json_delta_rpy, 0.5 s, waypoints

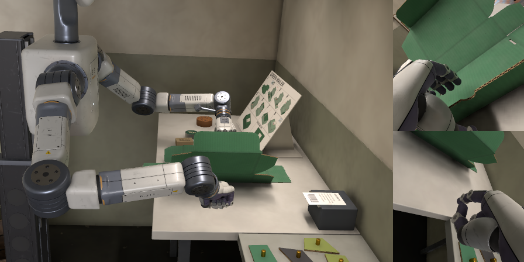R 487 -379 113, 15 12 -98, 41 89 17, 0, tips 32 78 94, 29 110 121, 5 40 64, -10 38 59, -22 38 54. L 573 205 49, 0 -34 -94, -1 94 -34, 68, tips 15 -7 125, 21 -90 126, 4 -89 125, -12 -89 121, -27 -87 109. Base. Camera 348 -1442 745, 7 93 -35, 100 -6 5

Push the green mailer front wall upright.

{"right": {"position": {"x": -0.1, "y": 0.0, "z": 0.0}, "index": {"index_x": -0.2, "index_y": -0.3, "index_z": -0.1}, "middle": {"middle_x": 0.0, "middle_y": 0.0, "middle_z": 0.1}, "ring": {"ring_x": 0.0, "ring_y": 0.0, "ring_z": -0.2}, "little": {"little_x": -0.3, "little_y": 0.3, "little_z": 0.2}}, "left": {"position": {"x": 0.0, "y": 0.2, "z": 0.4}, "grip": 0.55, "thumb": {"thumb_x": 0.0, "thumb_y": -7.5, "thumb_z": 0.0}, "index": {"index_x": 0.0, "index_y": 7.6, "index_z": 0.0}, "middle": {"middle_x": 0.0, "middle_y": 9.5, "middle_z": 0.0}, "ring": {"ring_x": 0.0, "ring_y": 9.6, "ring_z": 0.0}, "little": {"little_x": 0.0, "little_y": 8.0, "little_z": -0.2}}, "base": {"forward": 0.0, "left": -0.1, "turn_left": 0.0}}
